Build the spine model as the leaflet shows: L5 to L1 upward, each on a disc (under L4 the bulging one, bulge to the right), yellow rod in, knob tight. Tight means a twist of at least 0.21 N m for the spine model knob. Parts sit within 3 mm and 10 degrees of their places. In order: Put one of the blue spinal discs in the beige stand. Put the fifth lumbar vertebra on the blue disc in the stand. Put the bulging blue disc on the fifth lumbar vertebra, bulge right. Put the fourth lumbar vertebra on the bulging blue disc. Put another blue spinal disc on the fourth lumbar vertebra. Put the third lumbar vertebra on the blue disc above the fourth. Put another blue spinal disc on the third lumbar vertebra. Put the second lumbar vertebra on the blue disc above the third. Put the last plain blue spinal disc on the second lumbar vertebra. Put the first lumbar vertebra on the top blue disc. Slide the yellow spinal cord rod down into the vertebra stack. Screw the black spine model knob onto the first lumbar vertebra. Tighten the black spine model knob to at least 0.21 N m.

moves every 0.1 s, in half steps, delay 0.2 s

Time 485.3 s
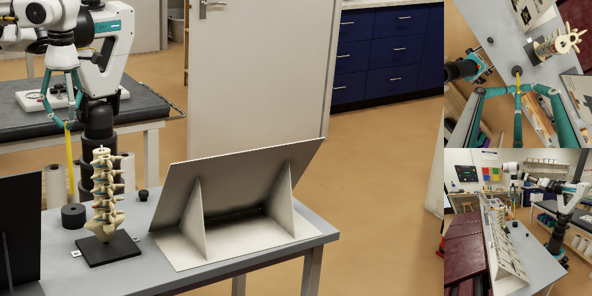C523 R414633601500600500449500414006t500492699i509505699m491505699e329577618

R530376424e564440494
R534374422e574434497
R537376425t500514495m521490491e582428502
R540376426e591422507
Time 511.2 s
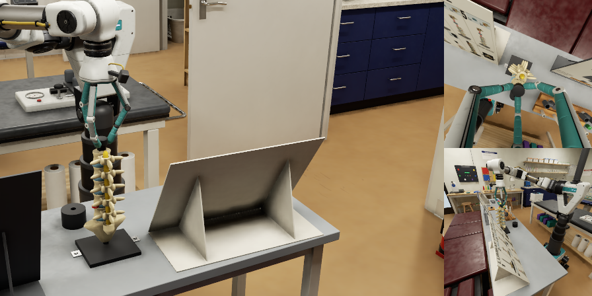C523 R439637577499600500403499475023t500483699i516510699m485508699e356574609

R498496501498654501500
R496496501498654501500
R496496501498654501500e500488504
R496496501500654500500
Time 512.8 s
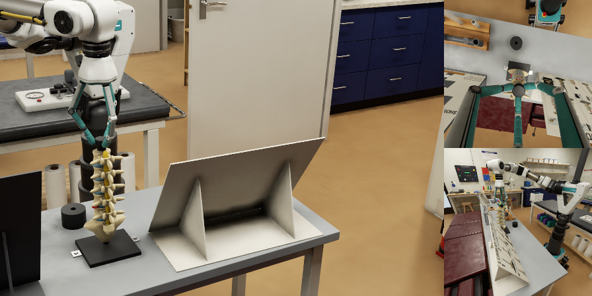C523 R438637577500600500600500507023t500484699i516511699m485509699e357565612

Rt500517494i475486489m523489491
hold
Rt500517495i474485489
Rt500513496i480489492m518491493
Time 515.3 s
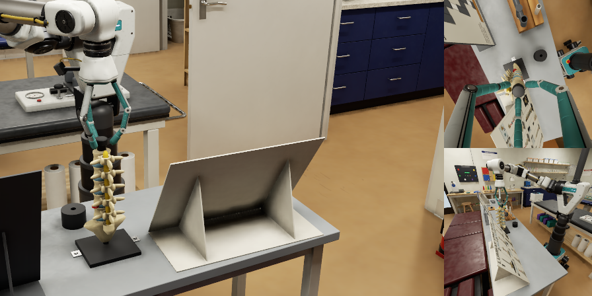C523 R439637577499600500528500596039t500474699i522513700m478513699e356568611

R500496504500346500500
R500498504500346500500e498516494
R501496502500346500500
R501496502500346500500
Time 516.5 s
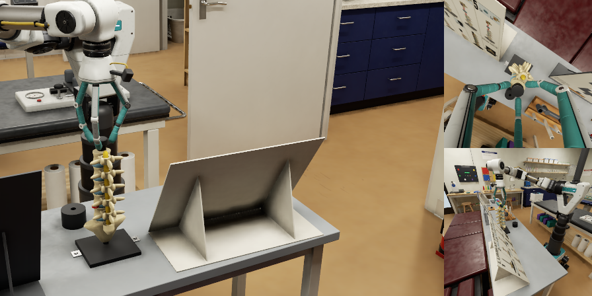C523 R438637577500600500420499440039t500474699i522513700m478513699e356575609

R501498504501346502500
R500496504501346502500
R500498504501346502500e503508497
R501498502500346500500
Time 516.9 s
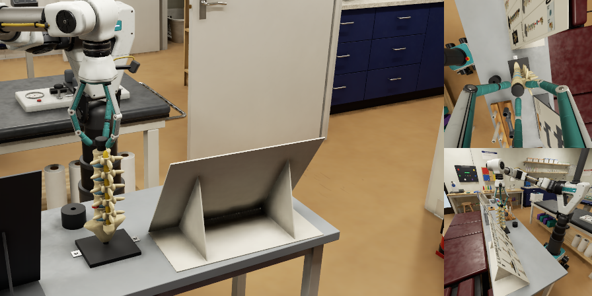C523 R439637577500600500490499400039t500474699i522513700m478513699e356577608

R501498502500352500500
R501498504500392500500
R501498504500436500500
hold
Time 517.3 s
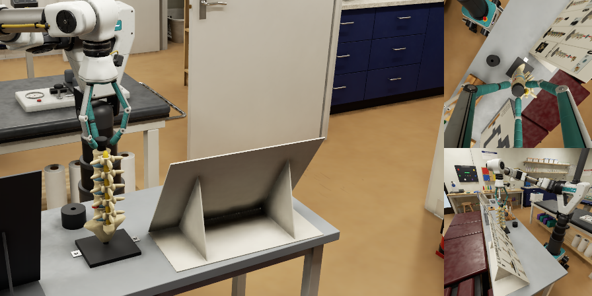C523 R439637577500600499566500425039t500474699i522513700m478513699e356578608

R500496504
hold
hold
Rt500502500i497498500m502498500
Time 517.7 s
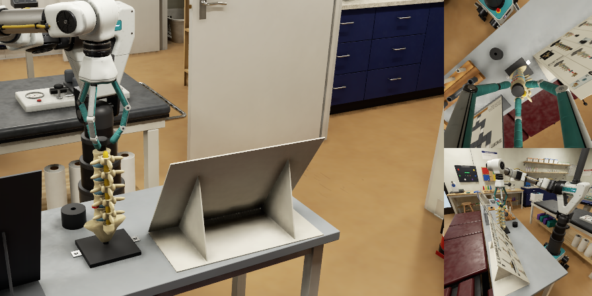C523 R439637577500600500579500438039t500474699i522513700m478513699e356579608

Rt500504500i495497500m504497500
hold
Rt500504500i495497500m504498500
Rt500504500i495497500m504498500
Rt500504500i499500500m504498500
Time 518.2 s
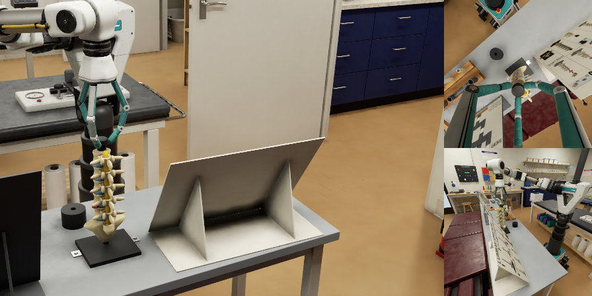C523 R439637577500600500579500438030t500478699i518510700m482511699e356579608

Rt500500501m500499500
Rt500508497i487492495m512493496
Rt500516494i476486490m521488491
Rt500518493i475485489m523487490
R499498503500508500500i476486490
R499498503500546500500
R499498503500592500500t500516495e503492501
R501498502500628500500i475487490
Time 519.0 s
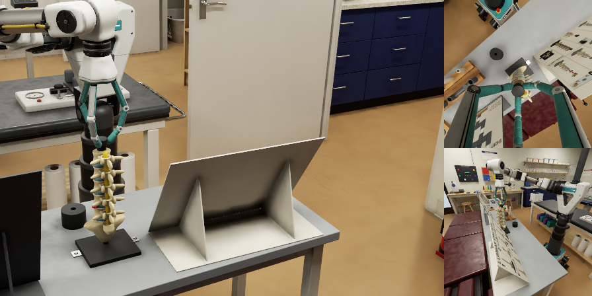C523 R439637577500600500577500437023t500482698i516509699m485509699e356579608

R501498504498646501500
R501498502498652501500t500517494i473487489m523485490
R501498502498654501500t500516495i475488490m521486491e501494502
R499498503499654498500
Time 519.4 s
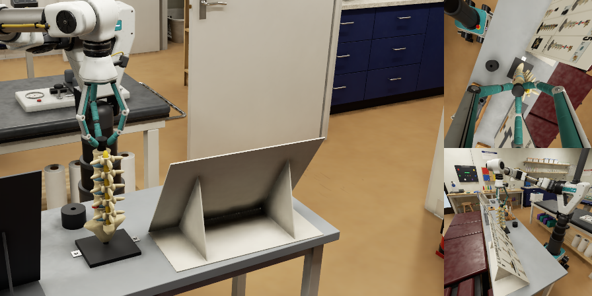C523 R439637577500600500533500406023t500482698i516508699m485510699e356577608

R499498503499654498500t500519493i472487488m524485489e497490503
R499498503499654498500t500521492i469485486m528483487
R499498503500654500500t500519493i471486488m525485489
R500498504500654500500t500521493i469485487m528483488e499492503
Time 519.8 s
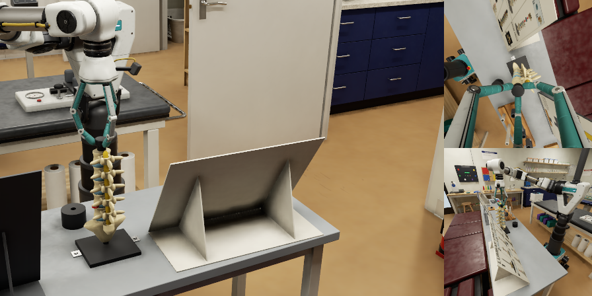C523 R439637577500600500444500417023t500482698i516508699m485509699e356576609

R500496504498654501500t500519494i472486489m525485489
R500496504498654501500t500521493i469485487m528484488
R500498504498654501500t500519493i472487488m526485488e500488504
R499498503499654498500t500521492i469485486m528483487
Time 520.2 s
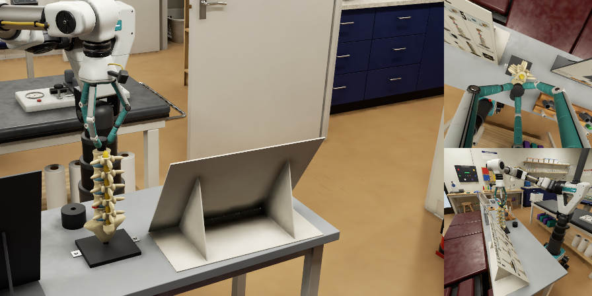C523 R439637577500600500403500476023t500482698i516508699m485509699e356574609

R499498503499654498500t500516495i475489491m522487491
R501496502499654498500t500519494i472487489m525485489
R501498502500654500500t500517495i475488490m523487491e502484506
R501498504498654501500t500516495i476489491m522487491
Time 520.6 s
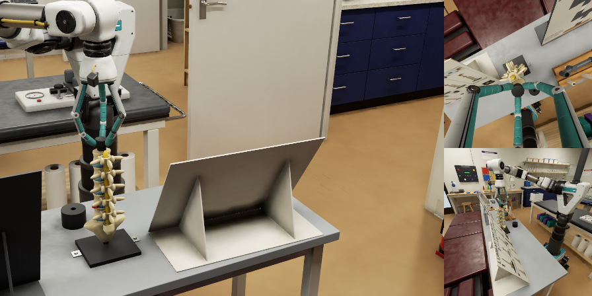C523 R439637577500600500417500555023t500482698i515509699m484509699e356572610

R500498504498656501500
R500498504498656501500
R499498503499654498500t500517495i474487490m524486490
R501498502500654500500t500516495i476488490m523487490e501490504
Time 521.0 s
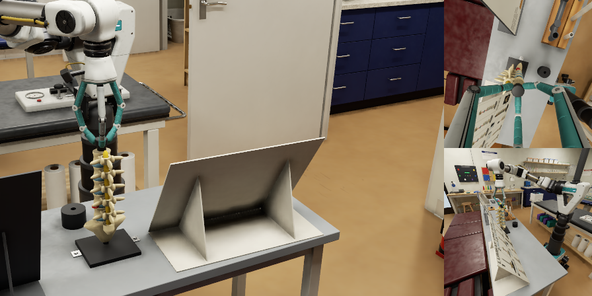C523 R439637577499600500485500599023t500482698i515509699m484509699e356570611

R501498502500654500500
R501498502500654500500
R500498504498654501500t500518494i472487489m525485489e501480508
R500498504498654501500t500516495i475489490m522486491
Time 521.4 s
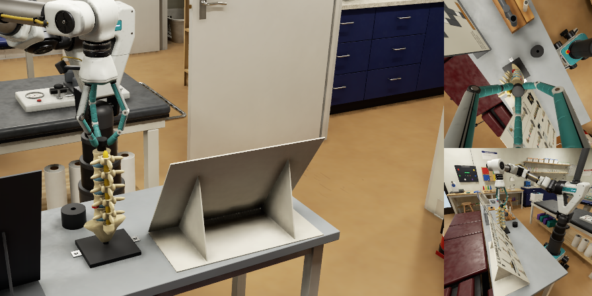C523 R439637577500600500563500578023t500482698i516509699m485509699e356568611

R500498504498648501500t500518494i472487488m525484489
R501498502500610500500t500516495i475488490m523486490
Rt500518494i472487489m526485489
Rt500516495i475488490m523487490
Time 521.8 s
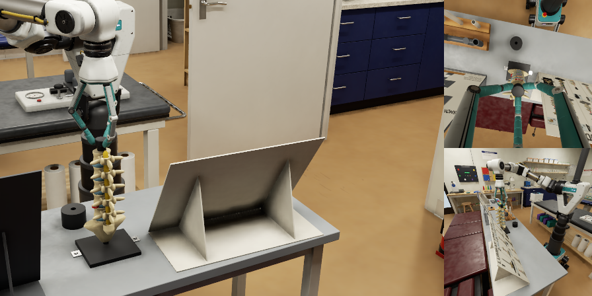C523 R439637577499600500600501507023t500482698i515509699m484509699e357565613

hold
hold
hold
Rt500512496i481492493m517490493
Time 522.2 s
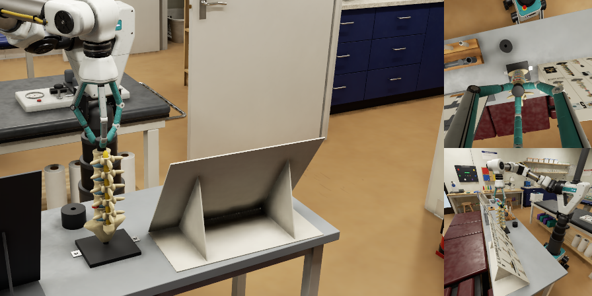C523 R439637577500600500598500479023t500482698i516509699m485509699e357564613

Rt500504499i493497498m506497498
Rt500499500i501500500m499500500
Rt500499500i501501500m499501500
Rt500498500i501501500m499501500
Rt500498500i501501500m498501500
Rt500496500i503502500m497502500
R500496504t500498500
Ri503502500m497501500
Rt500499500
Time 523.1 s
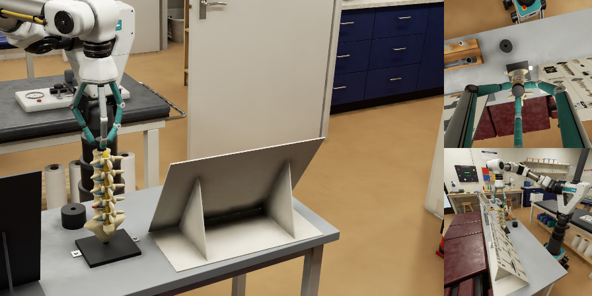C523 R439638577499600500598501479034t500477698i520511700m480512699e357564613

R500496504498492501500t500498501m498500500
R501498504498454501500
R501498504500410500500
R501498504500374500500t500499500
R499498503500356500500e495518493
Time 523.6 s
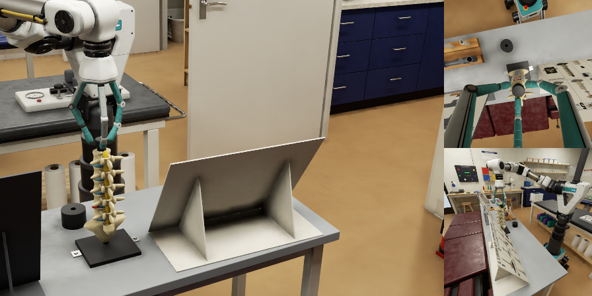C523 R439637577499600500599501485038t500475699i522513700m478512699e357564613

R499496503500348500500
R500496504500346500500
R501498504501346502500
R501498502501346502500e500516494
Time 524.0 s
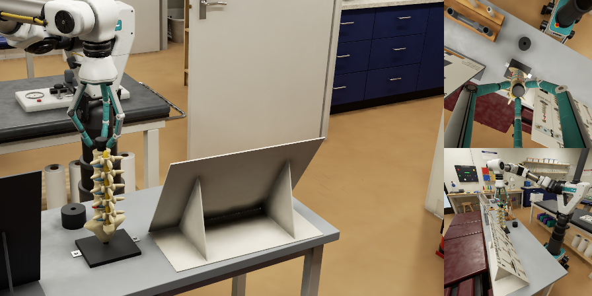C523 R439637577500600499585501553039t500474699i522513700m478512699e356567612

R501498502501346502500
R500496504500346500500
R500498504500346500500
R499498503500346500500
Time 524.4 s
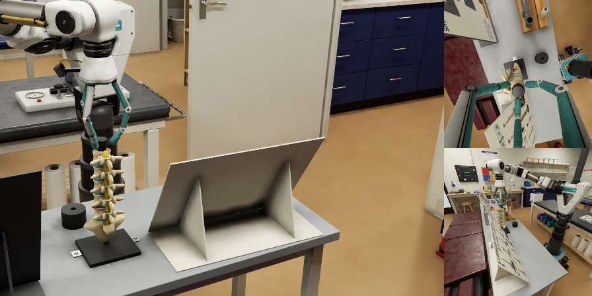C523 R439637577499600500518500598039t500474699i522513700m478512699e356569611

R499498503500346500500e498516494
R501496502500346500500
R501496504500346500500
R501498504500346500500
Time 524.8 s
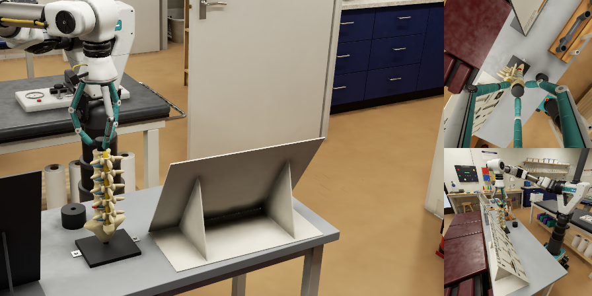C523 R438637577500600500439500579039t500474699i522513700m478512699e356572610

R501498504500346500500e499512496
R499498503501346502500
R500496504501346502500
R500496504501346502500
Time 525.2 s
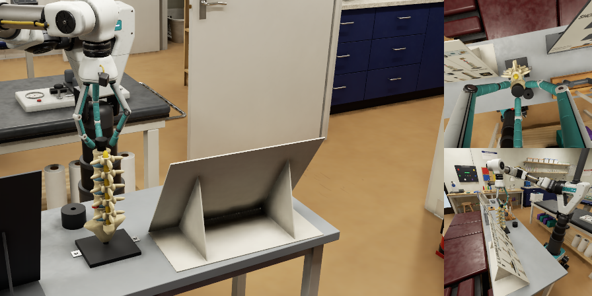C523 R439637577500600500400500509039t500474699i522513700m478512699e356574609

R501498504500346500500e497512497
R501498502500346500500
R499498503500346500500
R499498503500346500500
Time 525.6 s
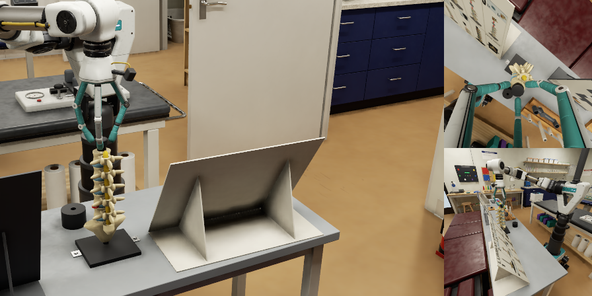C523 R439637577499600500434499425039t500474699i522513700m478512699e356575609

R499498503501346502500
R500496504501346502500e501508497
R501496504501346502500
R501496504500352500500
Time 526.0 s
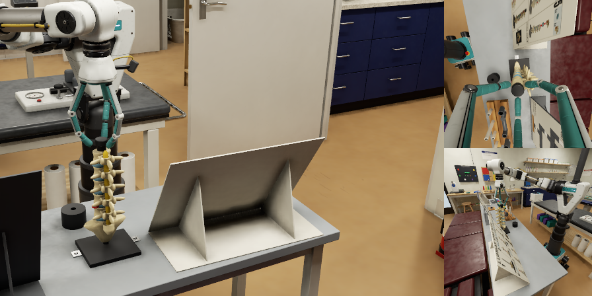C523 R438637577500600499501499400039t500474699i522513700m478512699e356577608

R501498502500392500500
R499498503500436500500
hold
hold
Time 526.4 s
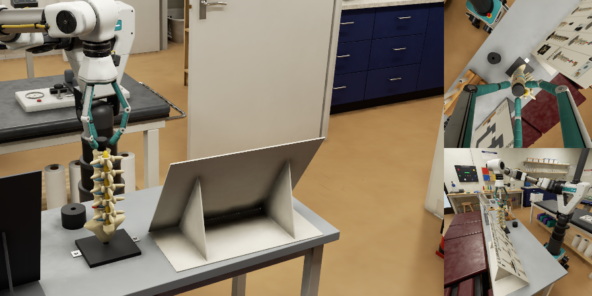C523 R439637577500600499571500430039t500474699i522513700m478512699e356578608

hold
hold
Rt500502500i497499500m502499500
Rt500505500i495497500m504498500
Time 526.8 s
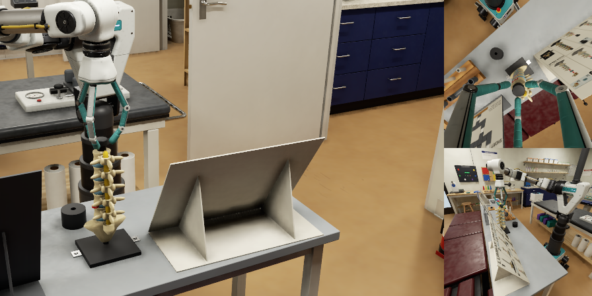C523 R438637577500600499579500438039t500474699i522513700m478512699e356579608

hold
Rt500504500i496497500m504498500
Rt500504500i500500499m504498500
Rt500504500
Rt500505500m504498500
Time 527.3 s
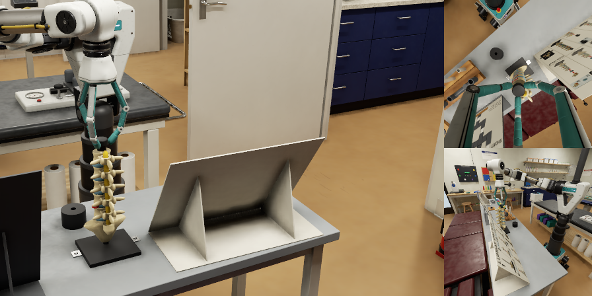C523 R438637577500600499579500438028t500480699i519511700m483510699e356579608

Rt500505499i491495498m506496498
Rt500514495i478487493m518489493
Rt500523490i468481486m529483486
R501498504500508500500t500517493i475486490m523487490
R501498502500546500500i477486491m522488491
R501496504500592500500e501494502
R501496504500628500500
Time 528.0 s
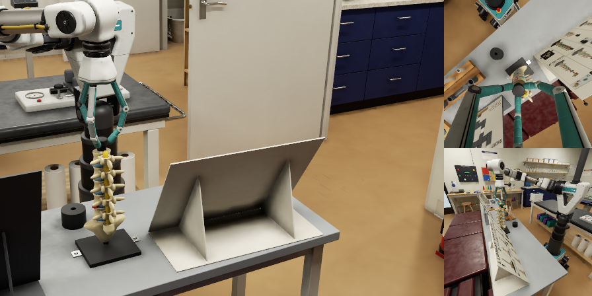C523 R438638577500600499578500438023t500483698i517510699m485508699e356579608

R501496504500646500500
R501496502498652501500
R501496502497654499500e499490503
R501498502497654499500i476488491m521489491
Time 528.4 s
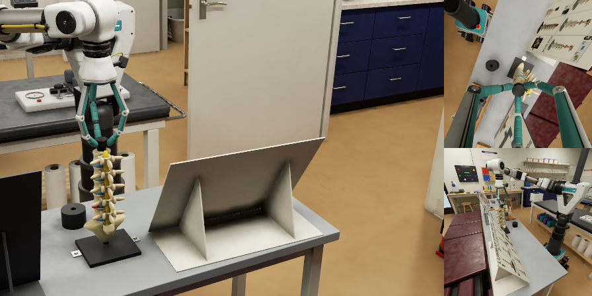C523 R438638577499600500533500406023t500482698i517509699m485508699e356578608

R501498502499654498500t500520493i473487489m524487489
R501498502499654498500t500523492i470486488m528486488e501492502
R500496500500654500500t500525491i467483486m530484486
R500496500498654501500
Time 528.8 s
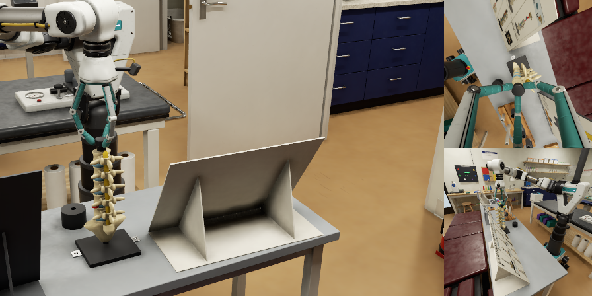C523 R438638577500600499453499412023t500482698i517509699m485508699e356576608

R500496500498654501500m531484486e500488504
R500498500497654499500i468483486
R498498501497656499500
R498498501499656498500
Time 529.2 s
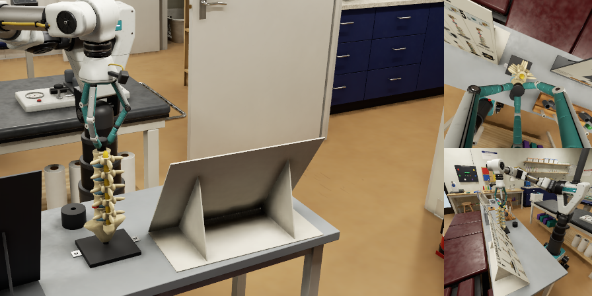C523 R439638577499600500403499475023t500482698i516509699m485507699e356575609

R498496501500656500500e500488504
R498496501500654500500i469482486m532485485
R498496501498654501500
R496498501498654501500
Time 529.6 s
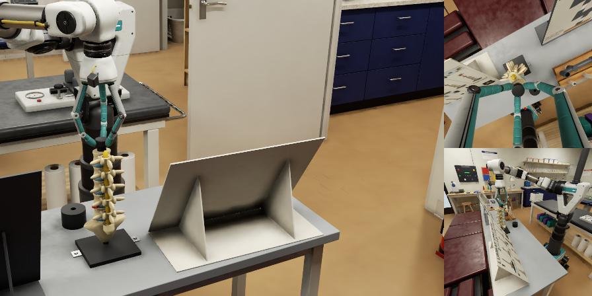C523 R439638577500600500417500555023t500482698i516509699m485507699e356573610

R496498501498654501500e501488504
R496496501498654501500
R496496501500654500500
R497498503499656498500e500482506
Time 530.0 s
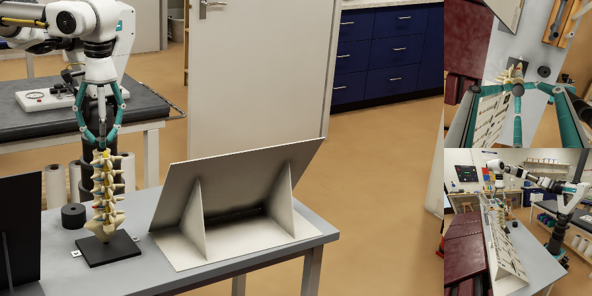C523 R439638577500600500485500599023t500483698i516509699m485508699e356571610

R497498503497656499500
R497496503498656501500
R498498505498654501500
R498498505500654500500
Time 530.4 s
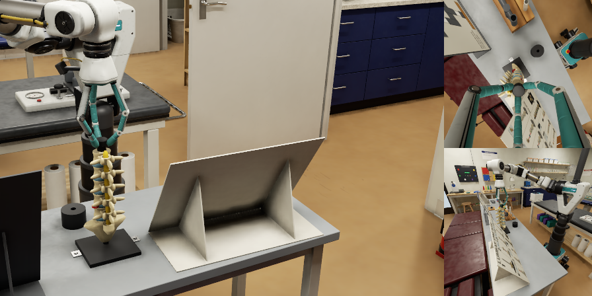C523 R439638577500600500563500578023t500483698i517510699m485509699e356568611

R498496505500646500500e502486506
R498496505500608500500
R500496504
hold
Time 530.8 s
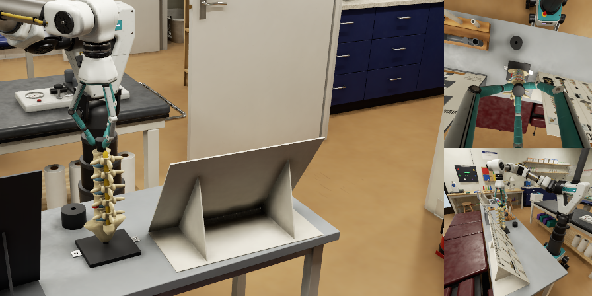C523 R439638577500600500600500506023t500483698i517510699m485509699e356566612

Rt500520493i471484487m528485487
R500496504500504500500t500518494i473485489m526487489
Rt500515495i477488491m522489491
Ri476487491
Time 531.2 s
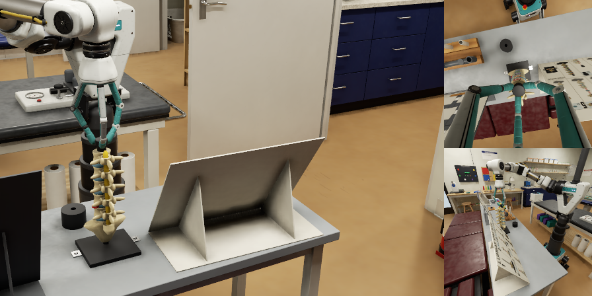C523 R438638577500600500598500480023t500483698i517510699m486509699e357564613

hold
Rt500512496i482490493m517491493
Rt500504499i494497498m506497498
Rt500499500i501500500m499500500
Ri501500500m499500500
Rt500498500i501501500m499501500
Rt500498500i502501500m499501500
Rt500495500i504502500m496503500
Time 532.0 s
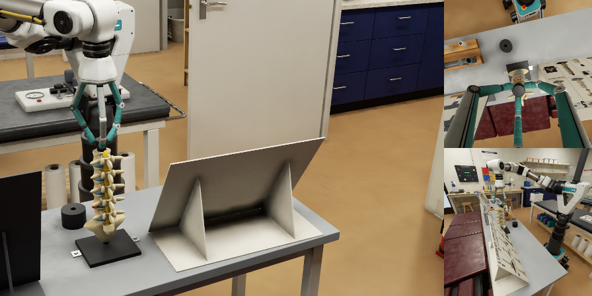C523 R438638577500600500598500479028t500481699i519511700m483510699e356564613

Rm495503500
Rt500496501i502501500m496502500
hold
R501498504500492500500
R501498504500454500500t500499500
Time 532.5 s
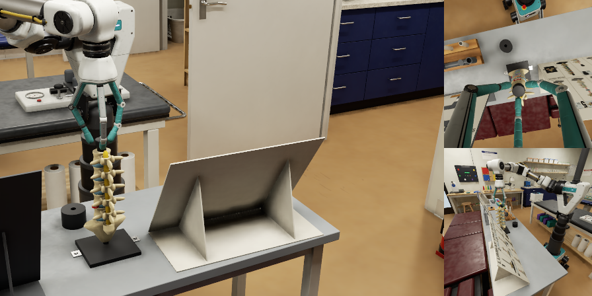C523 R438638577500600500598500479038t500476699i523513700m478513699e357564613

R501498504500408500500
R499498503500372500500
R499498503500354500500e497520493
R499496503500348500500
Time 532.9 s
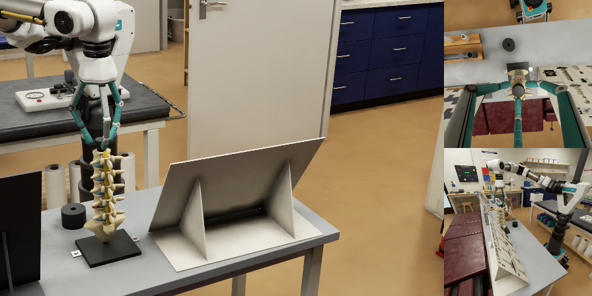C523 R439638577500600500600500497039t500474699i522513700m478513699e357565612

R501496504500346500500
R501498504498346501500
R501498504498346501500e500516494
R500498504500346500500
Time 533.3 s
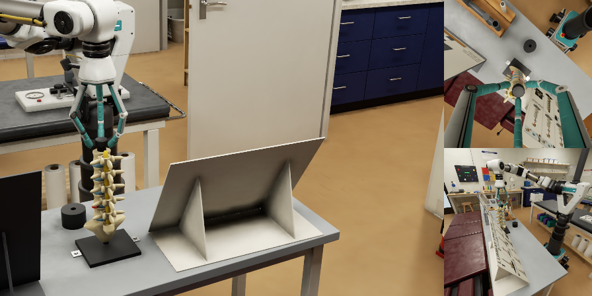C523 R438638577500600500572500570039t500474699i522513700m478513699e356568611

R500496504501346502500
R499496503500346500500e500514494
R501498502500346500500
R501498504500346500500
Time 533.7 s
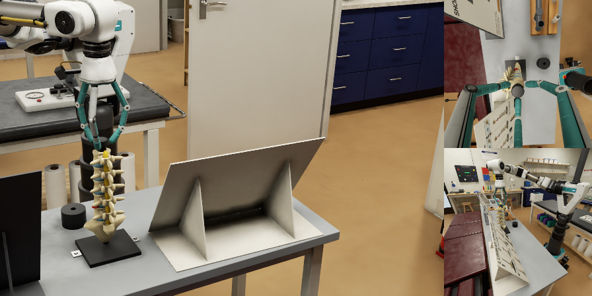C523 R438638577500600500497500600039t500474699i522513700m478513699e356570610

R501498504500346500500
R501498504500346500500e498518494
R501498504500346500500
R500496504500346500500
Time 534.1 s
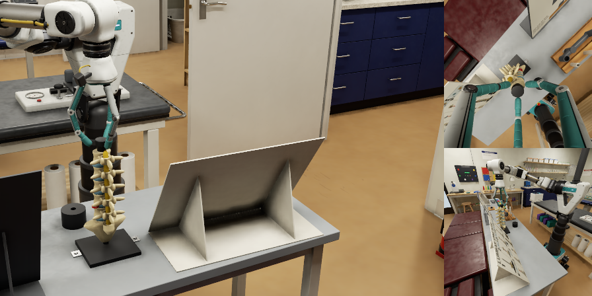C523 R438638577500600500424500565039t500474699i522513700m478513699e356572610

R500498504500346500500e499512496
R499498503500346500500
R499496503500346500500
R500496504500346500500
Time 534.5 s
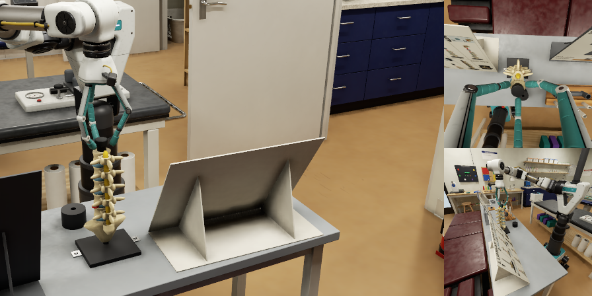C523 R439638577500600500401500488039t500474699i522513700m478513699e356575609

R501496504500346500500e500514496
R501498504501346502500
R501496504501346502500
R500498504501346502500e501510497
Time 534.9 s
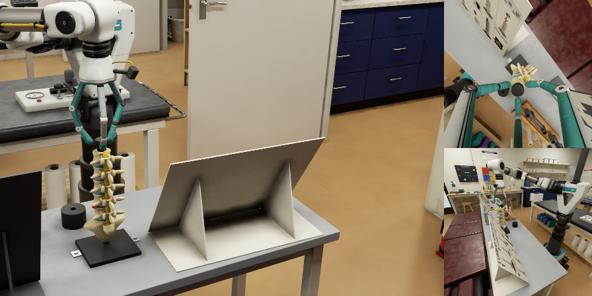C523 R439638577500600500451500413039t500474699i522513700m478513699e356577608

R501498502500346500500
R501498502500346500500
R501496504500354500500
R500498504500392500500e499506498
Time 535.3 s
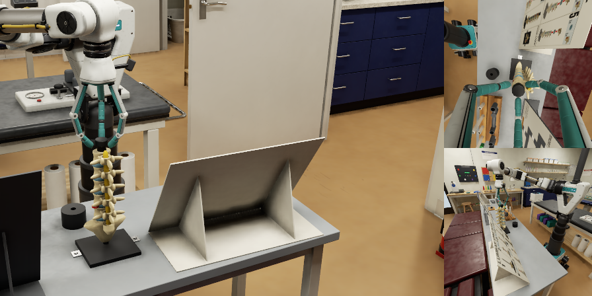C523 R438638577499600500522500402039t500474699i522513700m478513699e356578608

hold
R500498504500474500500
hold
hold
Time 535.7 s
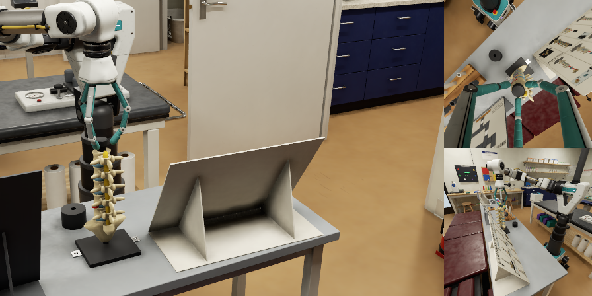C523 R439638577500600500576500435039t500474699i522513700m478513699e356579608

hold
Rt500503500i497499500m502499500
Rt500505500i495497500m504497500
Rt500505500
Rt500505500i496497500m504498500
